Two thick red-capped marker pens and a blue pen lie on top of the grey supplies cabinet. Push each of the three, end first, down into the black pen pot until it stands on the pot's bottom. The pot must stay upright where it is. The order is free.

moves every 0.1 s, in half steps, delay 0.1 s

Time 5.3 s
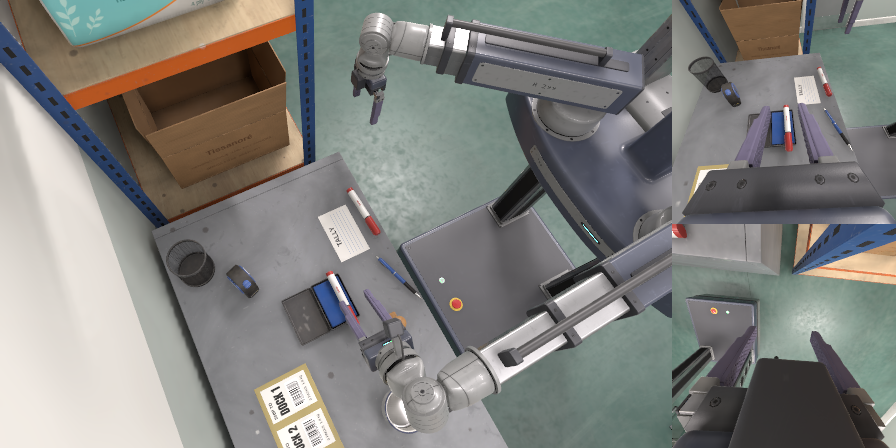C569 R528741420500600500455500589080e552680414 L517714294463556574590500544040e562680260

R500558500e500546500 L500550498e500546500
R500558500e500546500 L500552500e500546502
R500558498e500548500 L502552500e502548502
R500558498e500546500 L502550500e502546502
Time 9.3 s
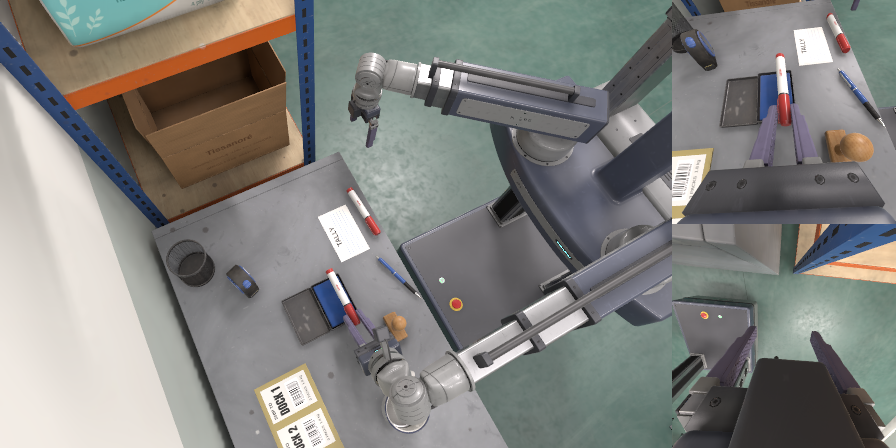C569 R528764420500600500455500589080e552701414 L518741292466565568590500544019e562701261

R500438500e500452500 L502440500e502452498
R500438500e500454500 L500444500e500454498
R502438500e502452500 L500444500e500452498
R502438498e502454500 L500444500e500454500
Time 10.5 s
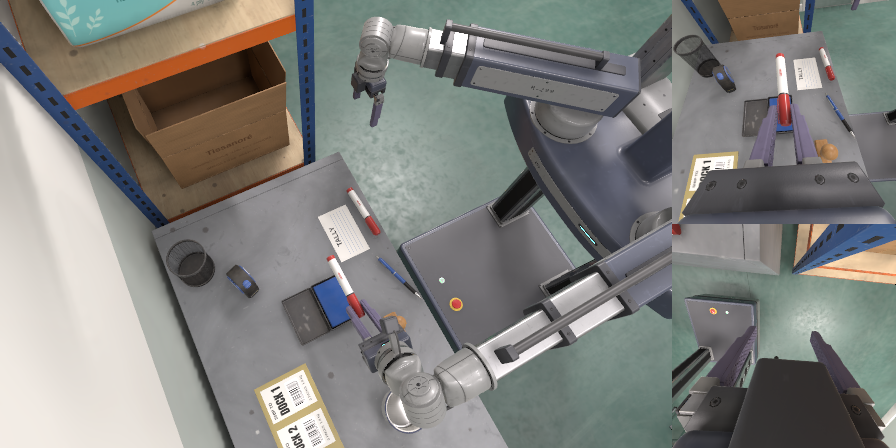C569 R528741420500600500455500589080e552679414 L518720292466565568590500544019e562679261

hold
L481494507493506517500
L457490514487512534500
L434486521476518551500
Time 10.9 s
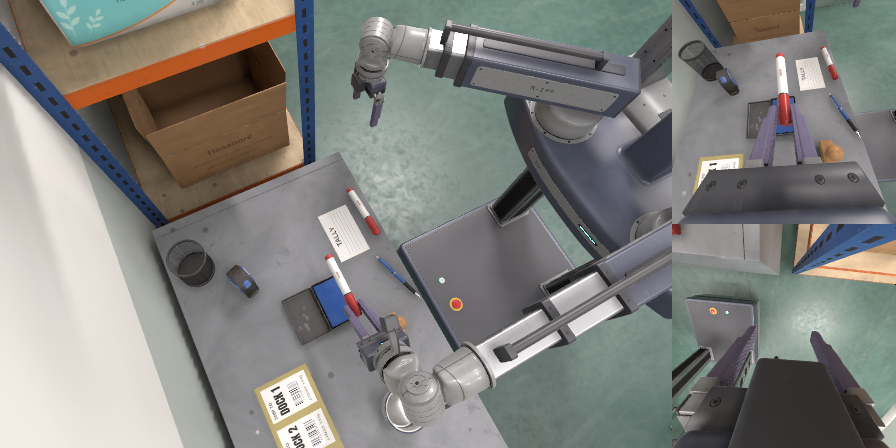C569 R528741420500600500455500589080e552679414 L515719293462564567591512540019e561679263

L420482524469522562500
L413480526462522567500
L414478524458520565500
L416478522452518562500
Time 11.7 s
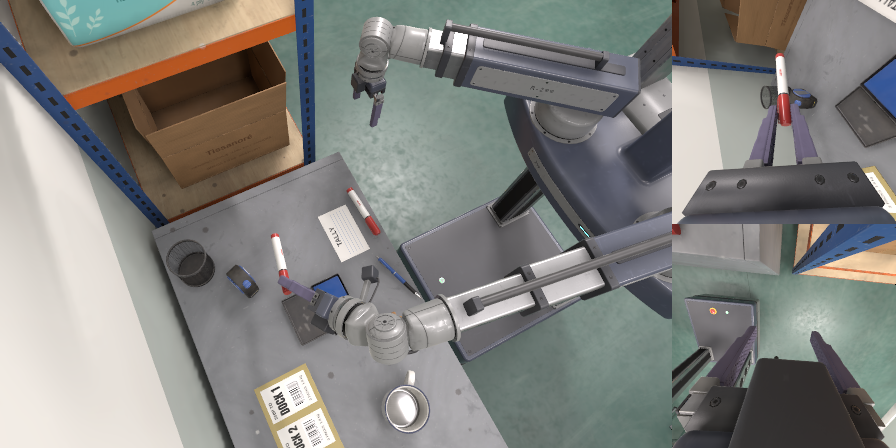C569 R528741420500600500455500589080e552679414 L481712303428553544550584482019e550679283

L422480519435512543500
L420480518431510540500
L420478518428510538500
L422478519427508532500
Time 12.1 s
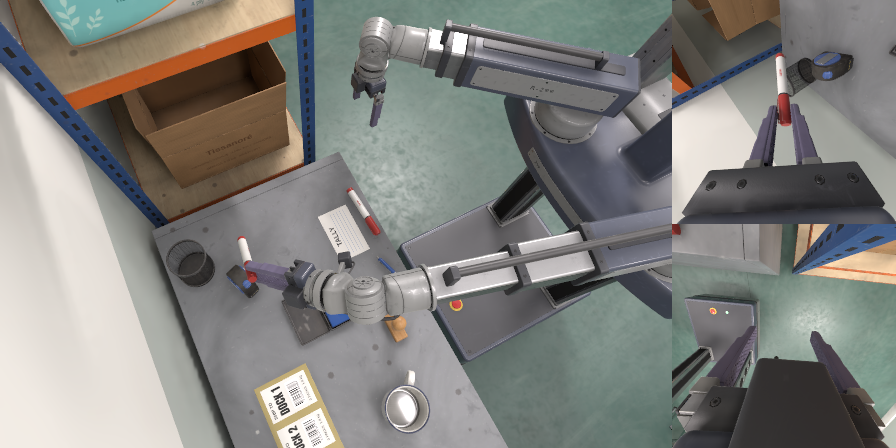C569 R528742420500600500455500589080e552679414 L464708307416547527523576439019e541679295

L424478519425506527500
L427478517426504523500
L431478516427504517500
R500498498 L441482514437502513500
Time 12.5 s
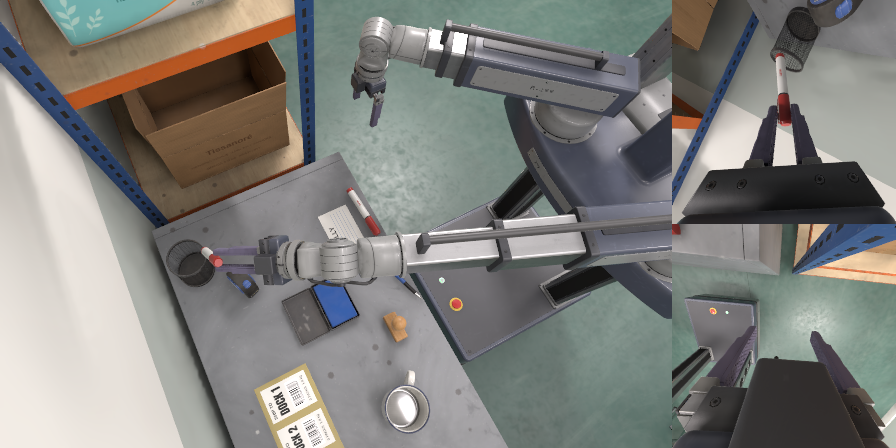C569 R528742420500600500455500589080e552679414 L449705311409541507510538408019e531679309

L458486510454502507500
L479490503475500502500
L496494499492500501500
hold
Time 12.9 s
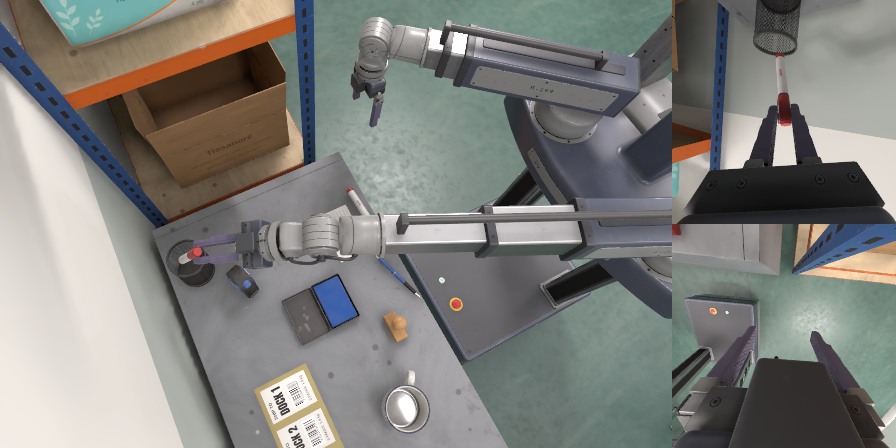C569 R528742420500600500455500589080e552679414 L443703313408538499508517402019e526679314

L502498498
hold
L500498498500500500500
L500500500500500498500
L494516499499500490500
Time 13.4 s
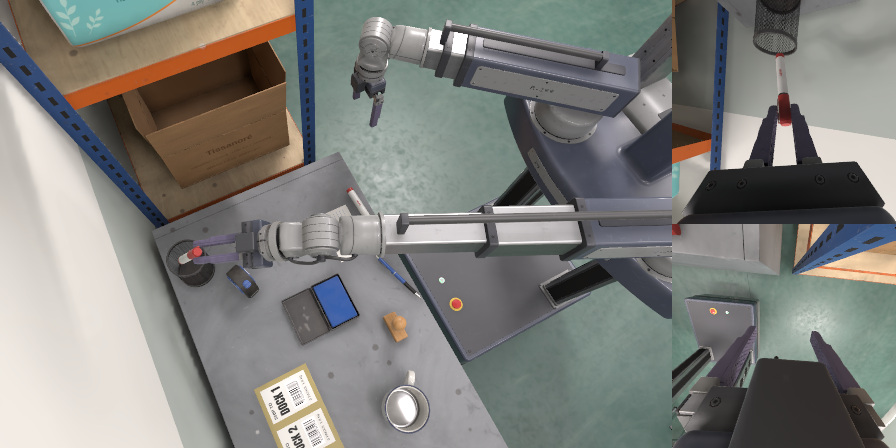C569 R528742420500600500455500589080e552679414 L443703313408538499508517402019e526679314

L484534500501500482500
L474550500502500472500
L469560502501500468500
L472560500501500466500
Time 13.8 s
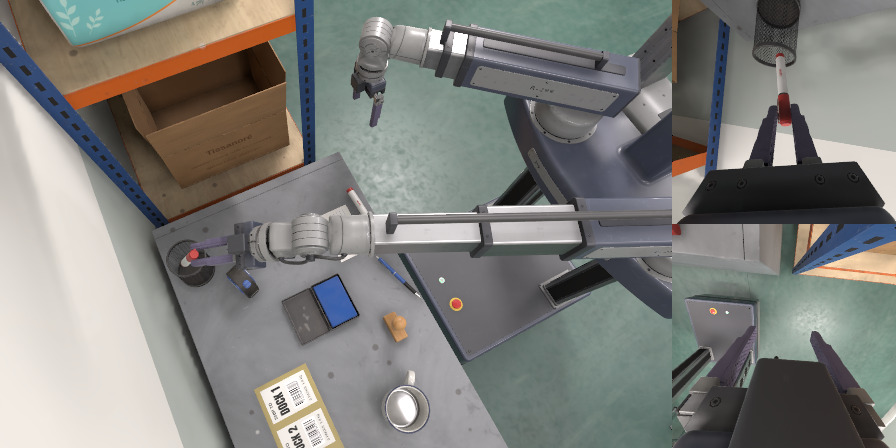C569 R528742420500600500455500589080e552679414 L439711313414551499511517402019e516679314

L476554498501500468500
L480544497500500474500
L484534498501500478500
L488526500501500482500
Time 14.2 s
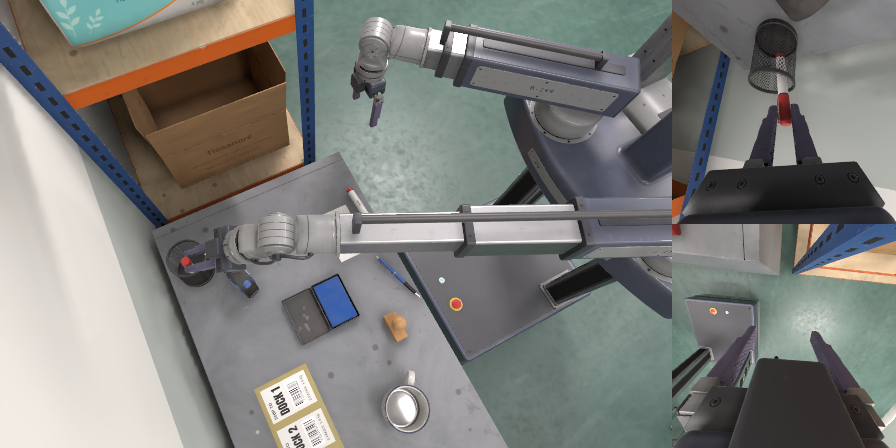C569 R528742420500600500455500589080e552679414 L434721313426568499514514402019e504679314

L488522498500500484500
L490518499500500486500
L490516497502498488500
L495510495505494491500
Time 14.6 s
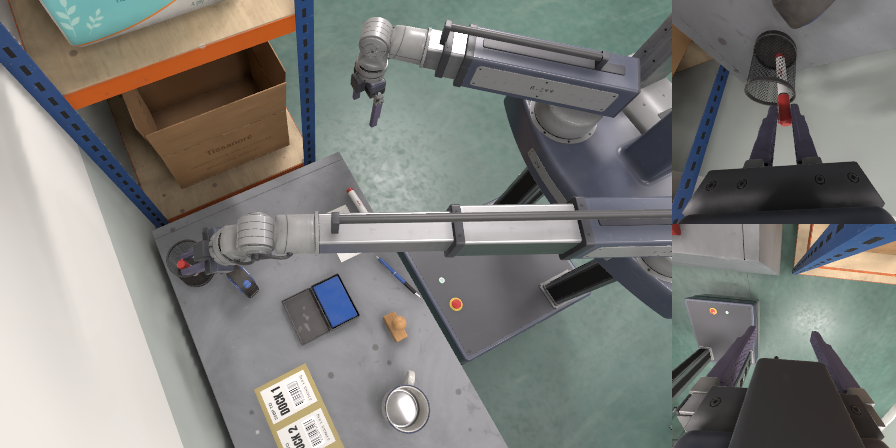C569 R528742420500600500455500589080e552679414 L432726313434575499515512402019e497679314

L497506491507492495500
L501502492507492497500
L503502494505494497500
L503502496502496498500
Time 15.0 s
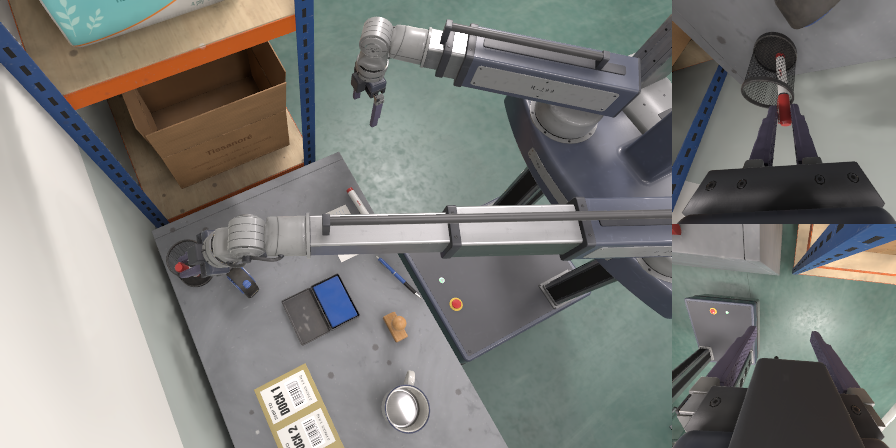C569 R528741420500600500455500589080e552679414 L431727312436577500520516403019e496679313

hold
hold
L500498498500500500500
hold
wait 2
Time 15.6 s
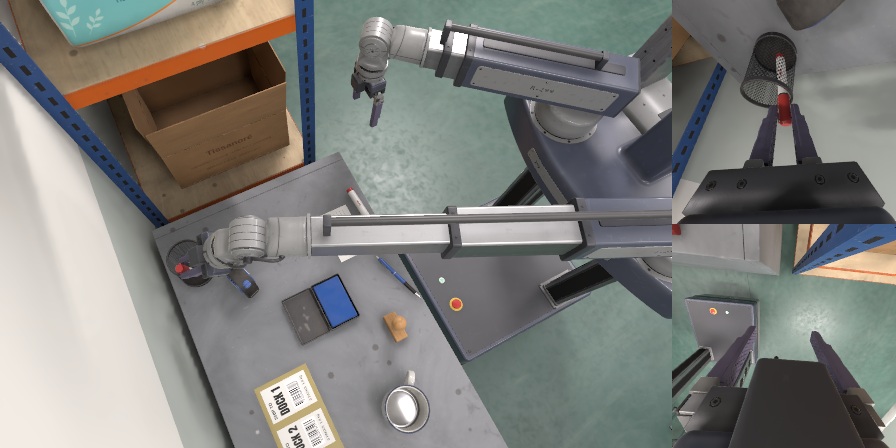C569 R528741420500600500455500589080e552679414 L431727312436577499522517404019e496679313

hold
hold
hold
hold
L500498498500500500511
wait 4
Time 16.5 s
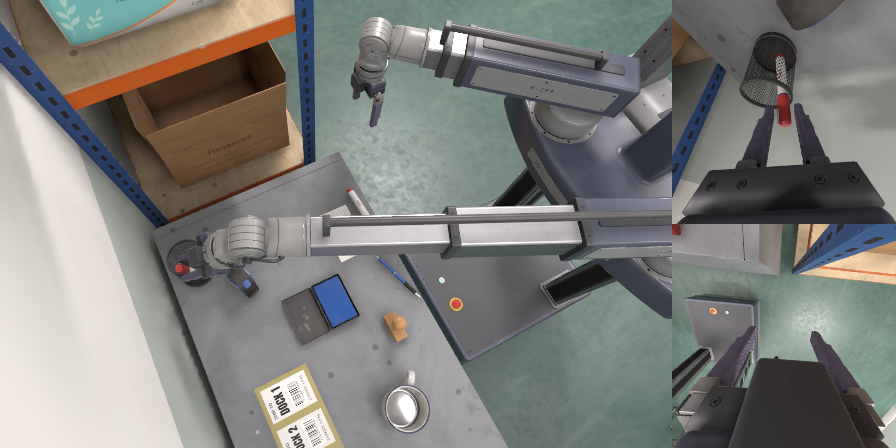C569 R528742420500600500455500589080e552679414 L431727312436577499522517404030e496679313

L514490502503498505500
L532478505506496515500
L557464511517492523500
L580454518532486527510
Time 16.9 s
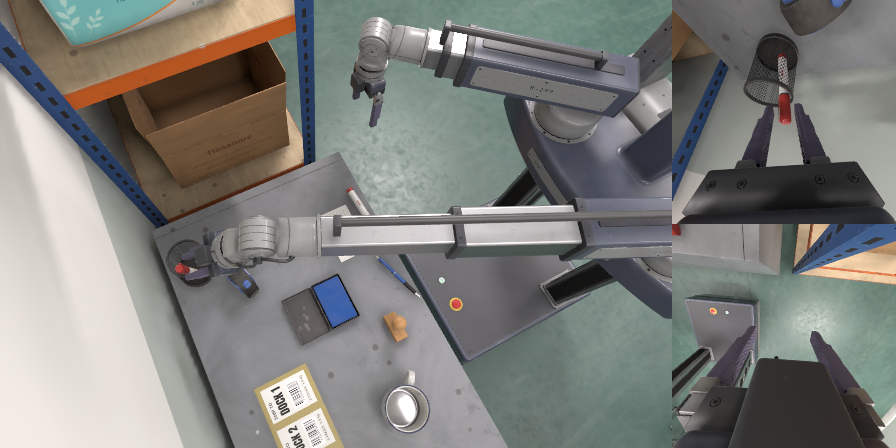C569 R527742420500600500455500589080e552679414 L436724313430572502523524406030e505679313

L597460525549480521500
L606470532561476509500
L610480537571476498500
L613484541576476491500
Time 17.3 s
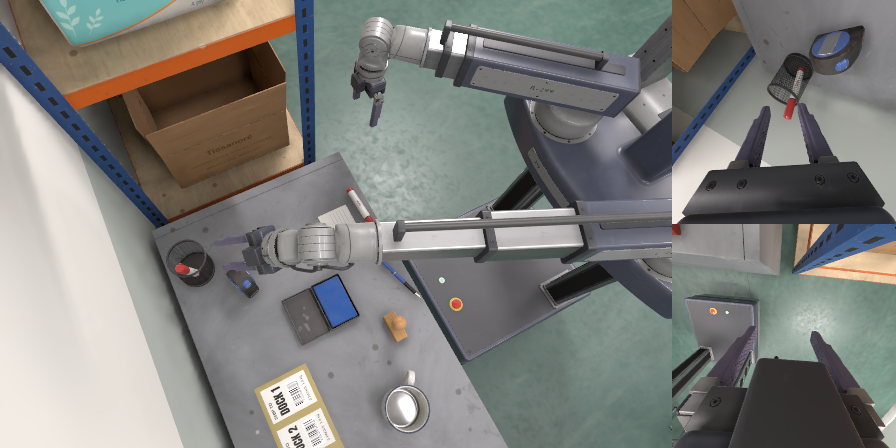C569 R528742420500600500455500589080e552679414 L457718319423562517534561428040e530679310

L613486541577476485500
L613488541578476479500
L613488541577478473500
L613488541573480468500
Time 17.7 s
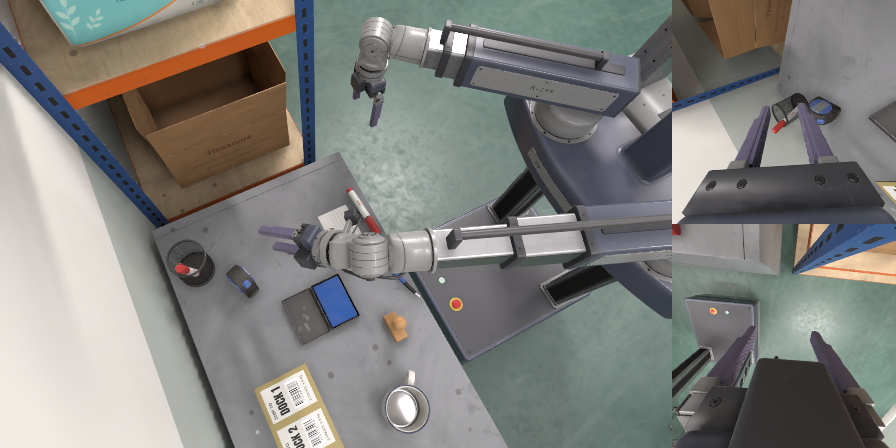C569 R528741420500600500455500589080e552679414 L480715327427558537553581475040e551679307

L615488541572480464500
L613486539571482460500
L615488541570482454500
L615488539566484449500
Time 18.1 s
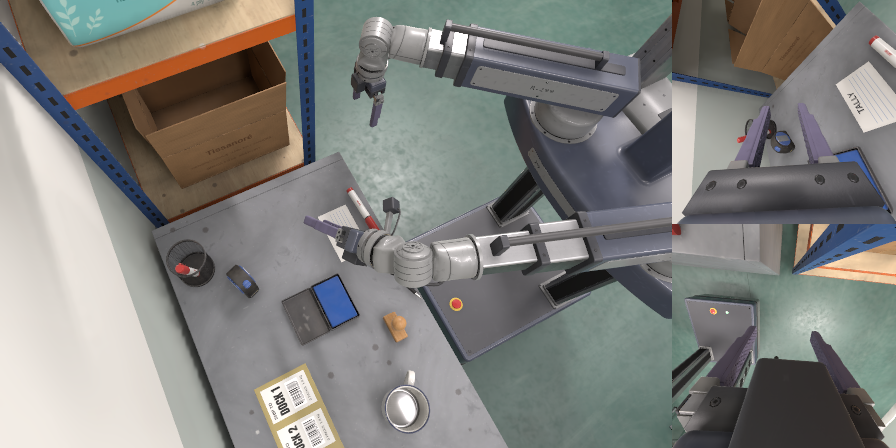C569 R528741420500600500455500589080e552679414 L504713335437555556574563522040e568679304

L615488539563484445500
L615488539559484440500
L602488535549488445500
L579490526537492455500
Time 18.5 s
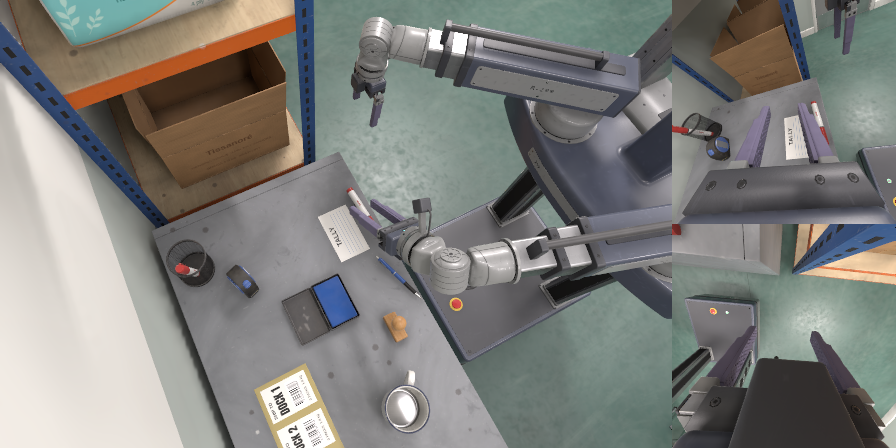C569 R528741420500600500455500589080e552679414 L527711343452551571587516547040e582679303

L548494515523494471500
hold
L504498501
hold
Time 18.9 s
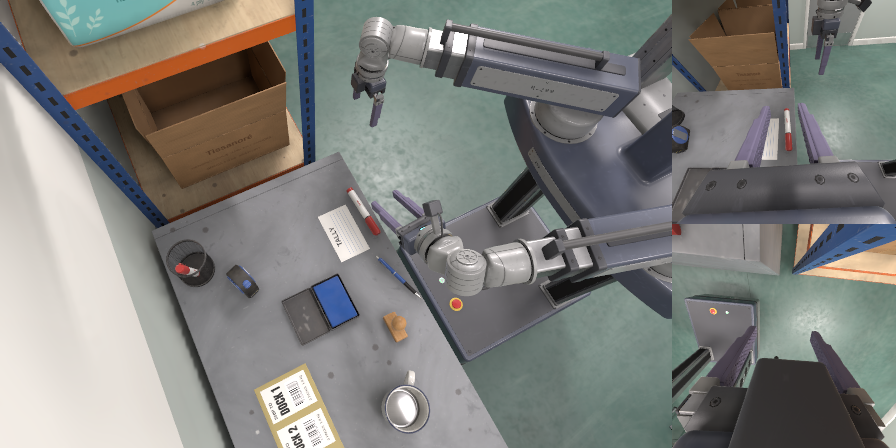C569 R528741420500600500455500589080e552679414 L533710345456550575586500551040e585679303

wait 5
L500500498
R500506500e500508500 L500506498e496508499
R500520500e500520500 L500520500e496520499
R500534500e500536500 L500534500e498536500
R500546498e500544500 L500546500e496544499
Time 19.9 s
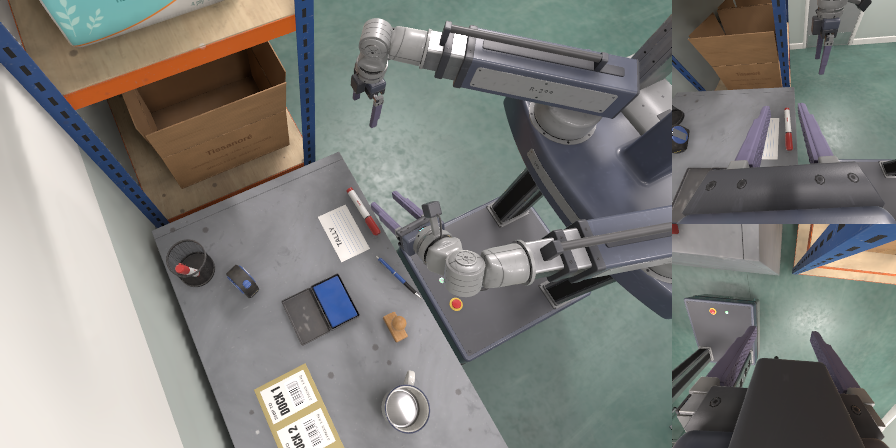C569 R528744420500600500455500589080e552682414 L533713345456550575586500551040e585682303

R500556498e500546500 L500556498e496546501
R500560498e500548500 L500560498e496548501
R500560500e500546500 L500556500e496546501
R500558500e500546500 L500552500e498546500
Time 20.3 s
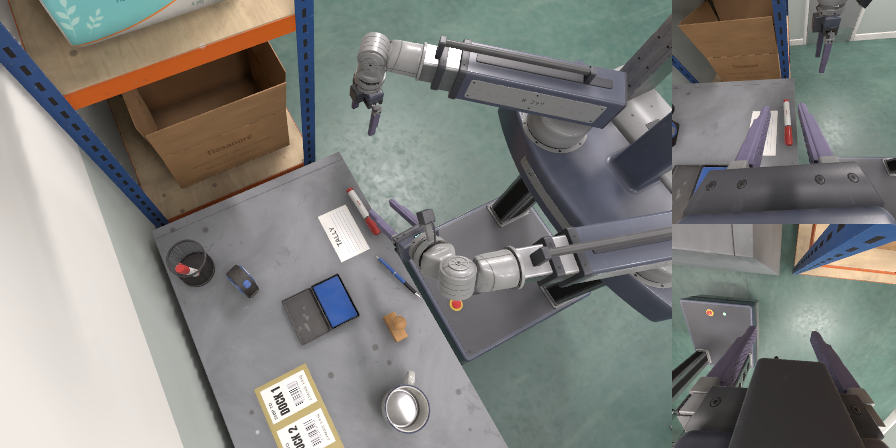C569 R528754420500600500455500589080e552693414 L533724345457552574586500550040e585693304

R502558500e500546500 L500550498e498546500
R502560498e502546500 L500552498e498546500
R500560498e500548500 L500552498e498548500
R500558498e500546500 L500552500e498546500
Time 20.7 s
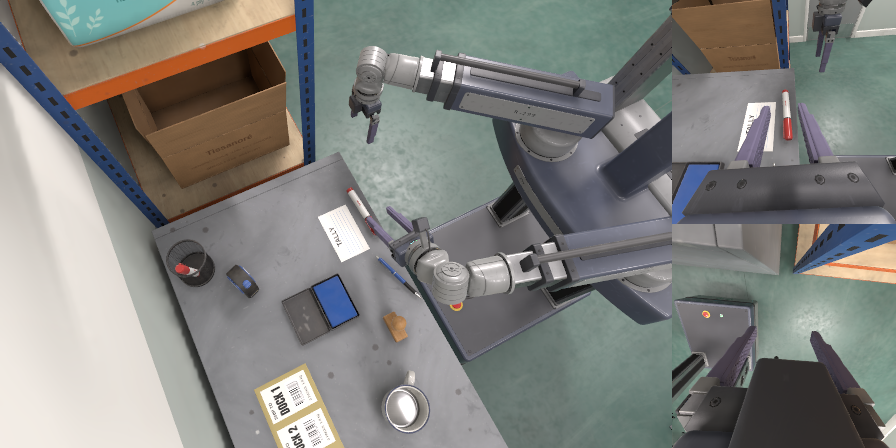C569 R528764420500600500455500589080e552703414 L533734345457552574586500551040e584703303

R500558500e500546500 L500550500e498546500
R500556500e500546500 L500548500e498546500
R500548500e500546500 L502542498e501546496
R500536498e500536500 L502528498e501536496
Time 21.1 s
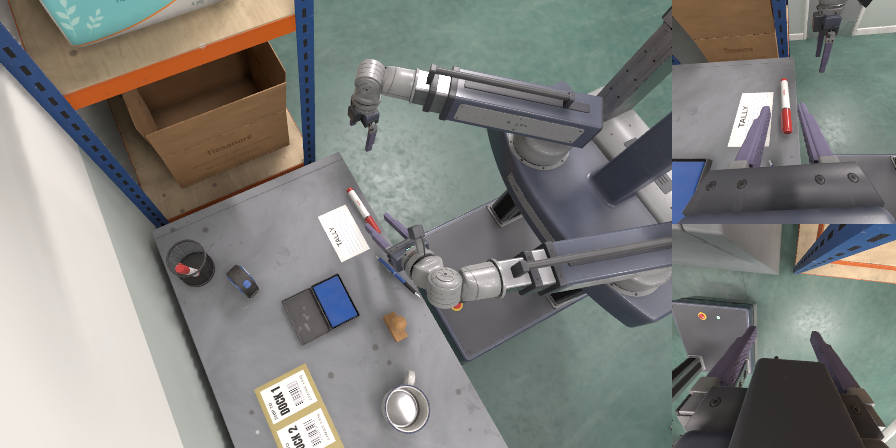C569 R528774420500600500455500589080e552712414 L533743345457551574586500551040e585712303

L500512498
hold
hold
hold
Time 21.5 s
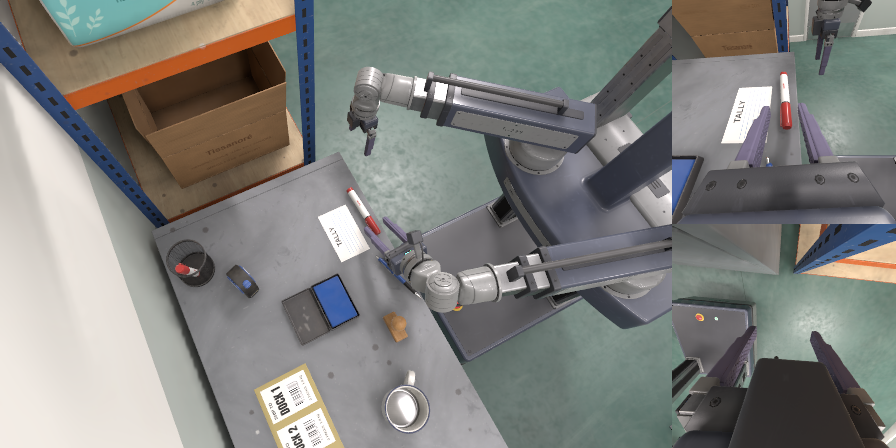C569 R528777420500600500455500589080e552715414 L533746345456550575586500551040e585715303

hold
L500508502496500497500
L499516504493500495500
L499524506489502492500
L499528506487502492500
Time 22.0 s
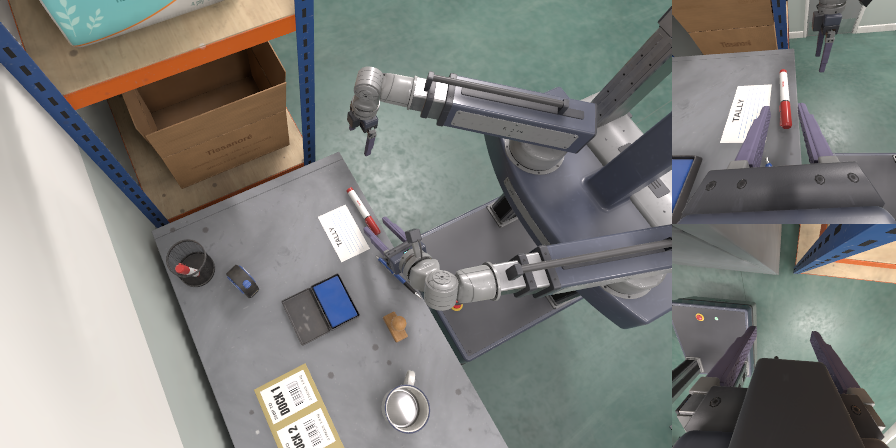C569 R528777420500600500455500589080e552715414 L533748346458554573586500550040e583715305

L499526504487500492500
L499520504491500495500
L500510502494500497500
hold
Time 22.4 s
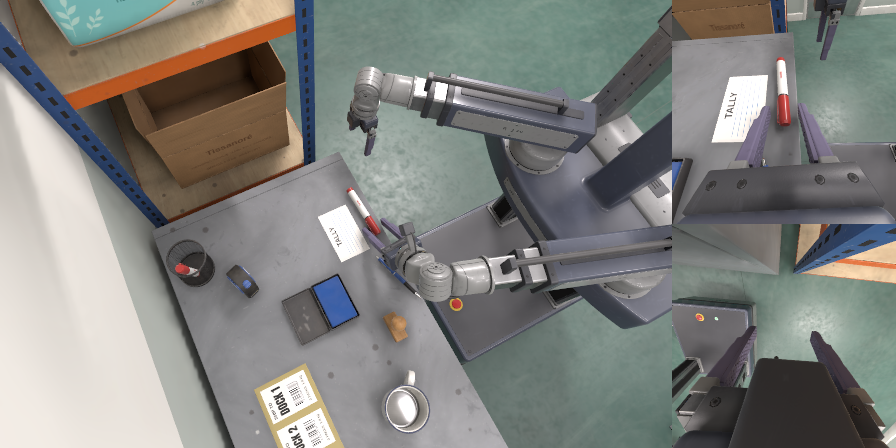C569 R528777420500600500455500589080e552715414 L532753347461561569587500550040e582715307

hold
L500498498500500500460
hold
hold
hold
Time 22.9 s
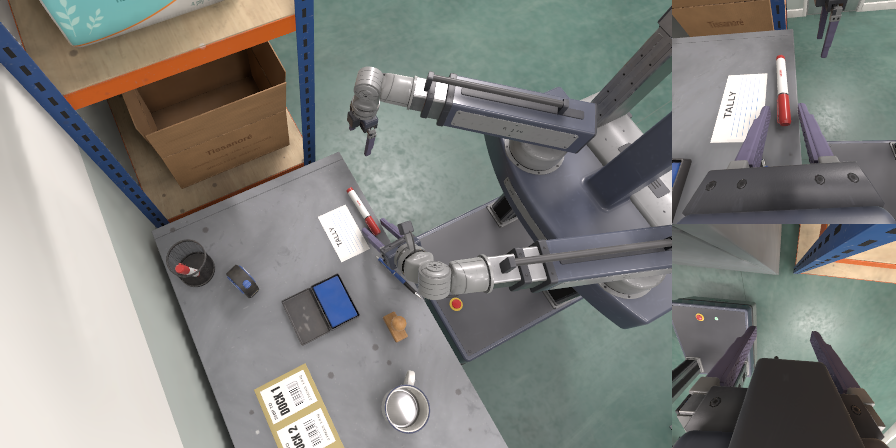C569 R528777420500600500455500589080e552715414 L532753347461562568587500550033e582715307

hold
hold
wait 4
R500496500 L502496498
R500486500e500488500 L502488498e500488500
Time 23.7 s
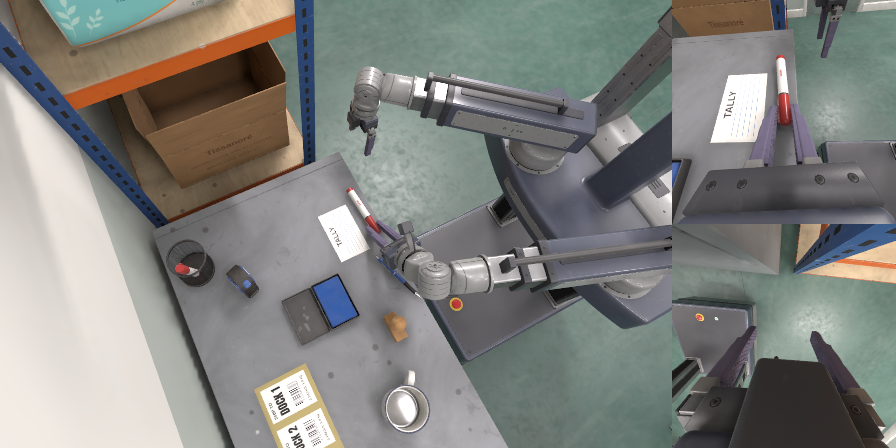C569 R528777420500600500455500589080e552715414 L532753347461562568587500550019e582715307

R500474500e500476500 L500474500e500476500
R502460500e500464500 L500460500e498464500
R502448500e502456500 L500448500e500456498
R500438498e500452500 L500438498e503452494
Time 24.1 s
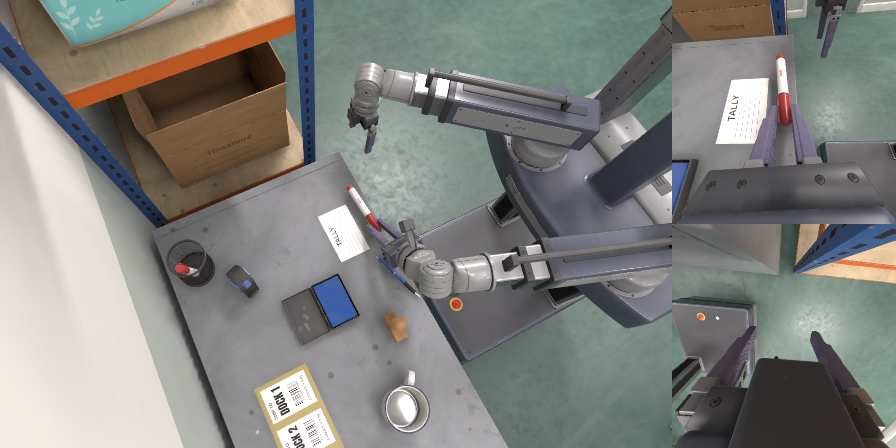C569 R528772420500600500455500589080e552708414 L532748347461562568587500550019e582708307

R500438498e500452500 L500438498e503452494
R500436498e500454500 L500442498e503454496
R500438500e500452500 L502444500e500452500
R500436500e500452500 L502444500e500452500
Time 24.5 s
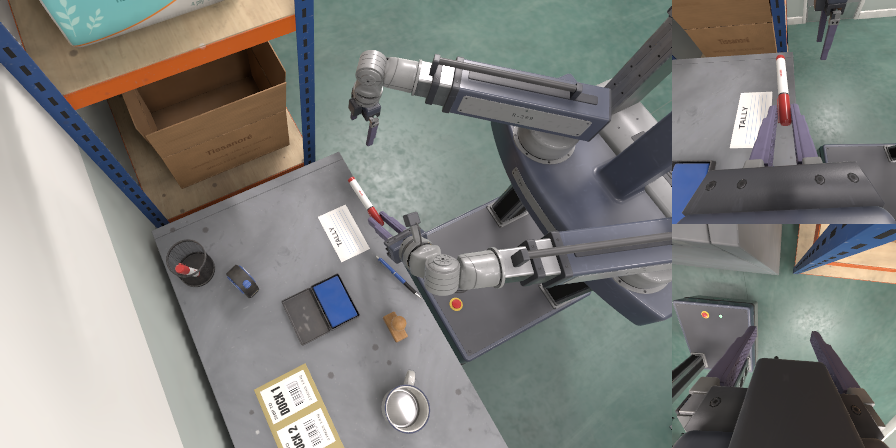C569 R528762420500600500455500589080e552698414 L532737347460560569587500550019e582698307

R500438500e500452500 L500446500e500452500
R500438498e500454500 L500446498e498454500
R500436498e500454500 L500444498e500454498
R500438498e500452500 L500446498e500452498
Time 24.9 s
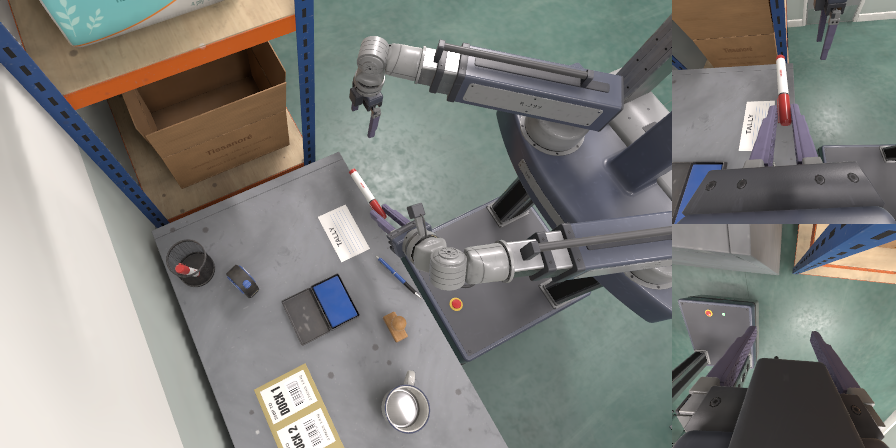C569 R528752420500600500455500589080e552688414 L532727347460560569587500550019e582688307

R500438500e500452500 L500446500e498452500
R500442500e500454500 L500448500e498454500
R502448500e502452500 L500454500e498452502
R502460498e502462500 L500466498e498462502
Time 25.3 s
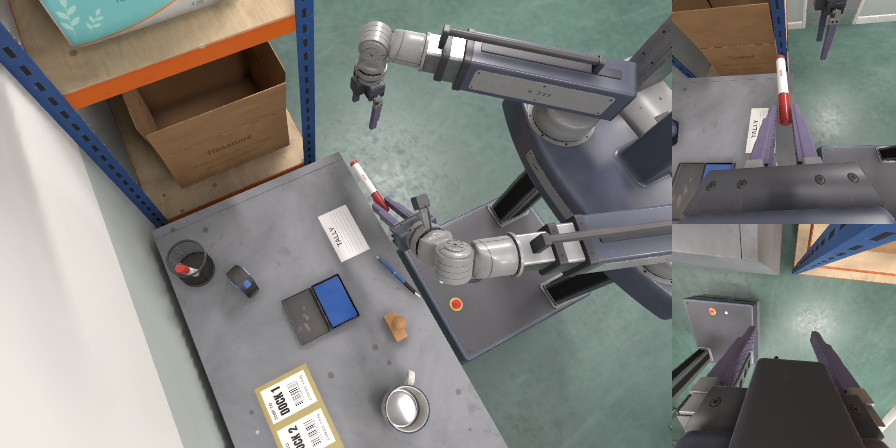C569 R528742420500600500455500589080e552678414 L532717347460561569587500550019e582678307

hold
hold
hold
hold
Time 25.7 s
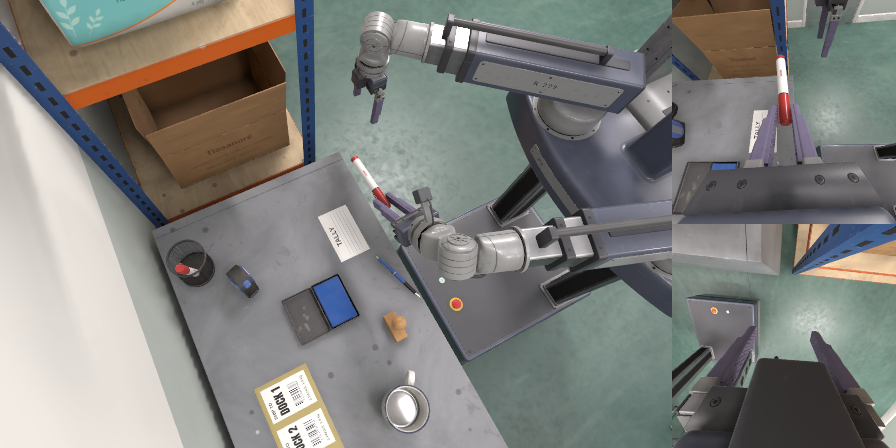C569 R528738420500600500455500589080e552676414 L532714347461562568587500550019e582676307

hold
L479496495491508517500
L455492489483514534500
L430490483472520550500
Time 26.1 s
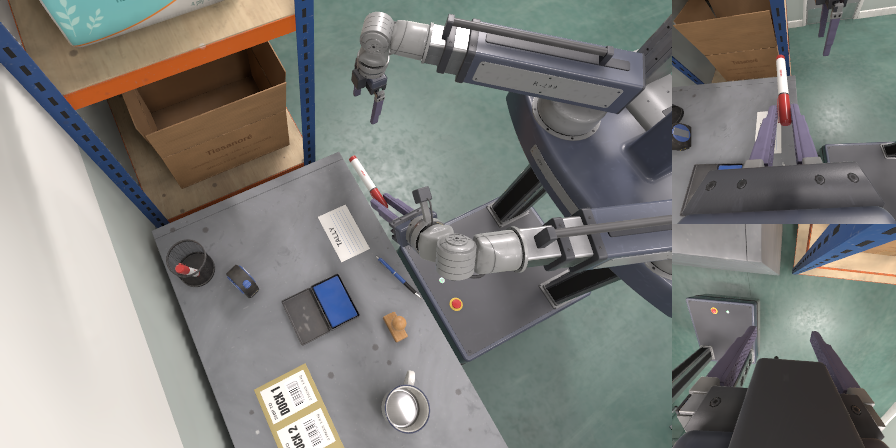C569 R528738420500600500455500589080e552676414 L528714346457561567588512545019e580676307

L418488480463524559500
L412488479456526562500
L410486477452526562500
L412486477449524559500
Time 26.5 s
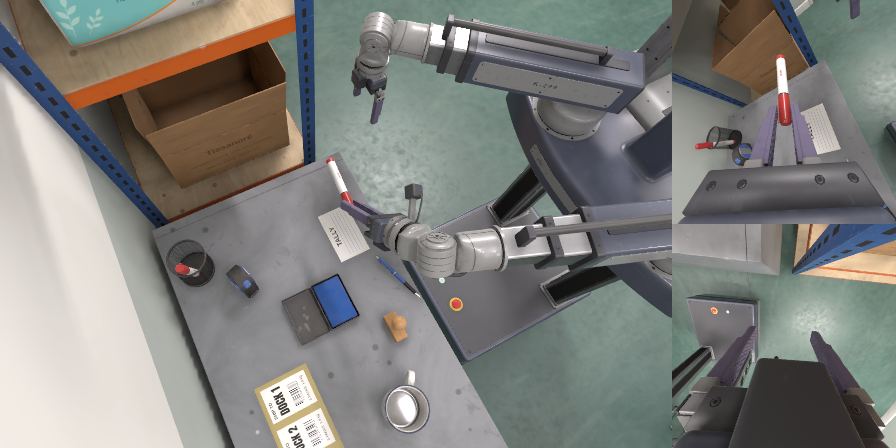C569 R528738420500600500455500589080e552676414 L510712342443558559579558519019e571676308

L412486477445522557500
L414488477444522552500
L414486477440522550500
L414486477436520547500
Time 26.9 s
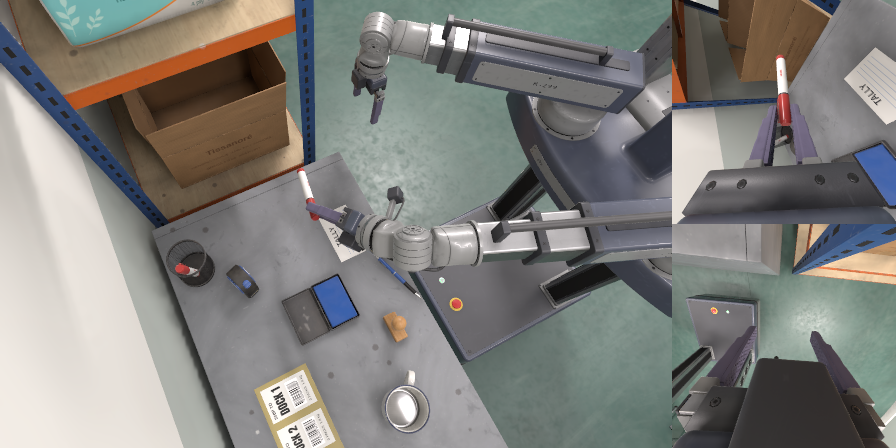C569 R528738420500600500455500589080e552676414 L492710338430554547551583480019e561676310

L416486477435518545500
L417486475431518540500
L417486475430518538500
L415486475426518534500
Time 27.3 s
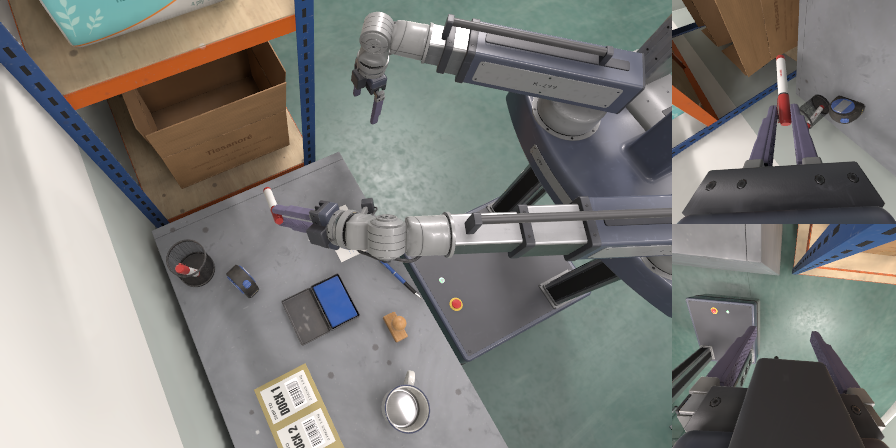C569 R528738420500600500455500589080e552676414 L475707333420550532521574436019e550676315

L419486476427516530500
L419486476425514525500
L421486476424514523500
L421486476423514517500
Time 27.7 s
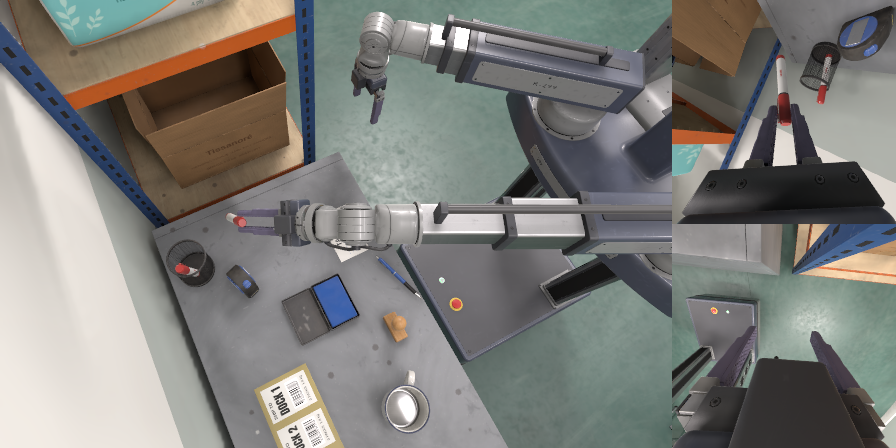C569 R528738420500600500455500589080e552676414 L458705329413547515501533406019e538676319

L423486476423512513500
L436488480438508509500
L456488485455506505500
L479492491475504502500
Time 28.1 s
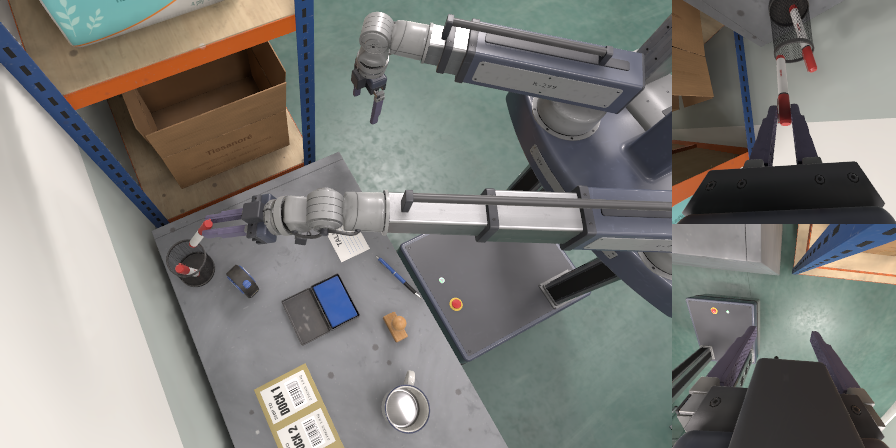C569 R528738420500600500455500589080e552676414 L445703325410544501493489401019e526676324

L495496495490500501500
hold
hold
hold
